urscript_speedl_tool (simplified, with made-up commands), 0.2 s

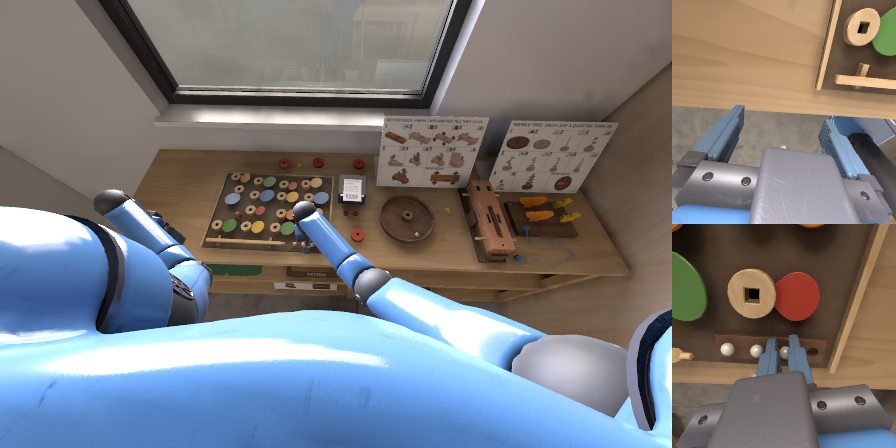R -98 825 366, 0 100 0, 98 0 21, 14. L -605 732 340, 0 100 0, 99 0 -15, 94. Base. Camera 1650, 0 88 48, 100 0 0

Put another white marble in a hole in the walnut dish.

right: speedl(in_tool([0.000, -0.002, -0.008, 0.00, 0.00, 0.00]), a=5)
right: rq_move(255)
left: speedl(in_tool([0.000, 0.000, 0.000, 0.00, 0.00, 0.00]), a=5)
left: rq_move(0)
set_base([0.000, 0.000, 0.00])
